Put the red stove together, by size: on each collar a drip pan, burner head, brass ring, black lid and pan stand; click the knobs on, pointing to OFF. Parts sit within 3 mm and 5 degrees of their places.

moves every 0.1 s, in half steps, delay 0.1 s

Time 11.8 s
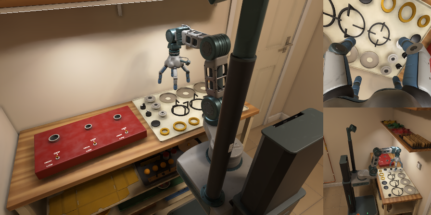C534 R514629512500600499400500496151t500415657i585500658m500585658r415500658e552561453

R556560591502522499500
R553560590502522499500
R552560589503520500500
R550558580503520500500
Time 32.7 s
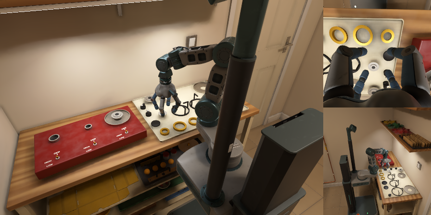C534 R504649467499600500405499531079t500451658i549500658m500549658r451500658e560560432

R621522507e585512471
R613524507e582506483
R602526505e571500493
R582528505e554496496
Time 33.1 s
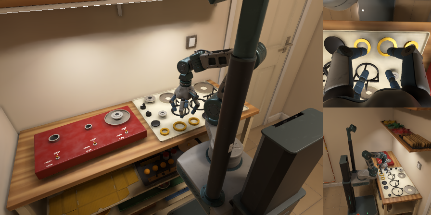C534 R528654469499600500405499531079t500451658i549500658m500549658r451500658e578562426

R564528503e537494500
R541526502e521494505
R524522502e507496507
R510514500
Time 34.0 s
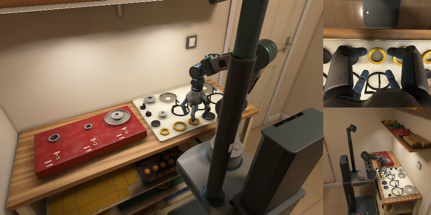C534 R541660469500600500405500531079t500451658i549500658m500549658r451500658e588561426

R497536502
R498544501
R500540500t500501500i499500500m500499500r501500500
R502532499t500507498i490500498m500490498r510500498
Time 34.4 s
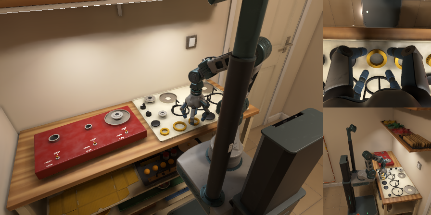C534 R541668470500600500405500531079t500451658i549500658m500549658r451500658e584560430

R500522500t500503500i497500500m500498500r503500500
R500512500t500509498i487500497m500486497r514500497
Rt500498501i503500501m500503501r497500501
R500502500
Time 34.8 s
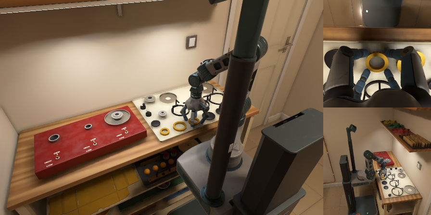C534 R541671469500600500405500531068t500456657i543500657m500543657r457500657e582559433

Rt500502501i503500501m500498501r497500501
Rm500496501
Rt500505500m500495500
Rt500505500m500495500
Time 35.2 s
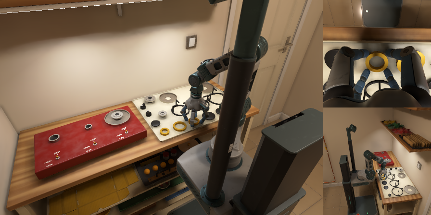C534 R540671470500600500405500531063t500458657i544500657m500541658r456500657e582559433

Rt500499500m500495500
Rt500501500i499500500m500498500r501500500
Rt500509497i486500496m500485495r514500496
Rt500519494i473500491m500473490r527500491
Rt500524491i467500486m500465484r533500486
Ri469500487r530500487
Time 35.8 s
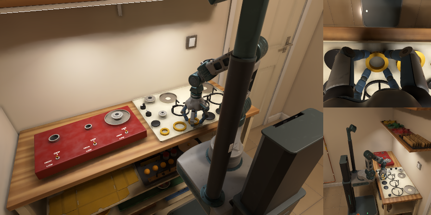C534 R540671470500600500405500531058t500460657i539500656m500538657r462500656e582559433

hold
Rr529500488
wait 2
R497478500
R490454500e523500491
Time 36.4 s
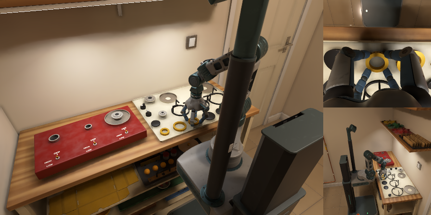C534 R541671469500600500405500531057t500461656i539500656m500537657r462500656e582559433

R459442498e511498502
R427446494e483500517
R395454494
R385458494
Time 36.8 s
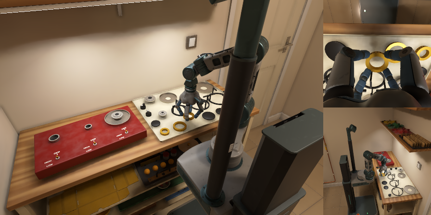C534 R530660469500600500405500531057t500461656i539500656m500537657r462500656e583559433

R380464495
R378468495
R377472493
R377474493
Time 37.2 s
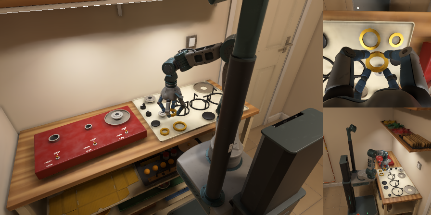C534 R508653468500600500405500531057t500461656i539500656m500537657r462500656e568560440

R377476493
R377478493
R377480493
R375482491
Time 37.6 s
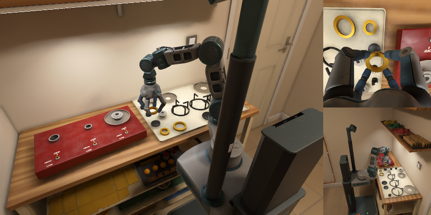C534 R482648466500600500405501531057t500461656i539500656m500537657r462500656e547562445

R374484492
R377488493
R387492493
R397498493
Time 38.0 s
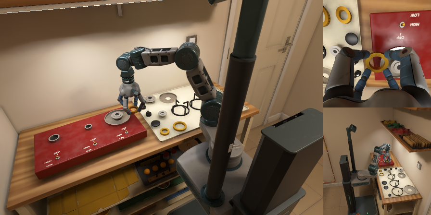C534 R452645465501600500405501531057t500461656i539500656m500537657r462500656e524568446

R415502495
R432508498
R454514498
R474516499
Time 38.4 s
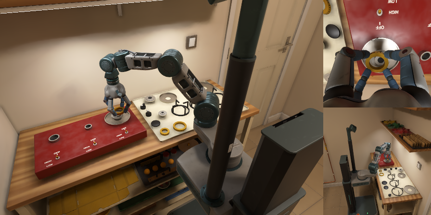C534 R435646464501600500405501531057t500461656i539500656m500537657r462500656e506575446

R490510500
hold
R500500500
Ri470499488r529499488
Ri470499488r529499488
Ri470499488r529499488
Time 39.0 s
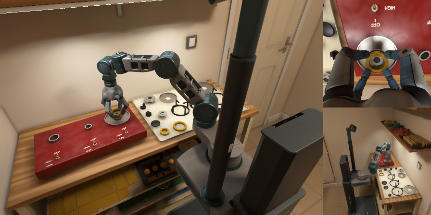C534 R433648463500600500405500531057t500461656i539500656m500537657r462500656e503577446

Ri470499488r529499488
Ri470499488r529499488
Ri470499488m501466485r529499488
Ri470499488m501466485r529499488
Ri470498488m501466485r529498488
Ri470498488m501467485r529498488
R502498499i470498487m501467484r529498488
R502500499i470498487m501467484r529498488
R502506499i470498488m501467485r529498488
R500510500i470498488m501467485r529498488
R500512500i470498488m501467485r529498488
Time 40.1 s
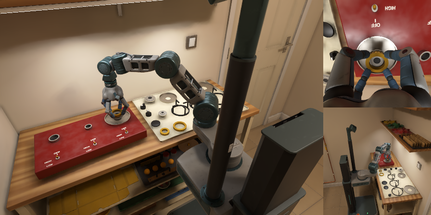C534 R433649463500600500405500531057t500461656i539500656m500537657r462500656e503577446

R500510500i470498487m501467484r529498488
Ri470498487m501467484r529498488
Ri470498488m501467485r529498488
Ri470498488m501467485r529498488
Ri470498488m501467485r529498488
Rt500521492i471498488m501468485r528498488
Rt500510497i486499496m501484495r514499496
Rt500499500i501500500m500501500r499500500
R500498500t500498500i502500500m500502500r498500500
Rt500496500i504500500m500504500r496500500
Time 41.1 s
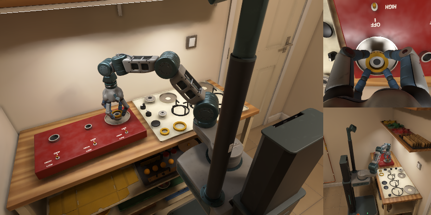C534 R433650463500600500405500531058t500460656i539500656m500538657r462500656e503577446

Rt500493500i507500500m500509500r492500500
Rt500492501i508500501m500510500r492500501
Rt500495501i505500501m500507500
R503496500m500503500
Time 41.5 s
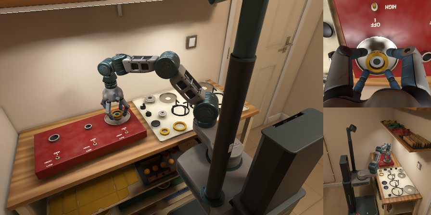C534 R433650463500600500405500531077t500452657i547500657m500548657r453500657e503577446

R506474501
R518456504
R550460508e549480507
R585474515
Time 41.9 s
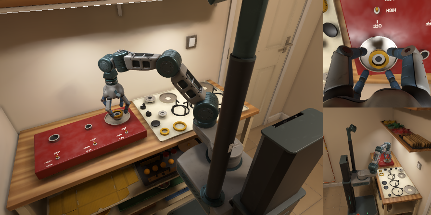C534 R435646464500600500405500531079t500451658i549500657m500549657r452500657e505575446

R612486523
R625492523
R630498522
R631500524
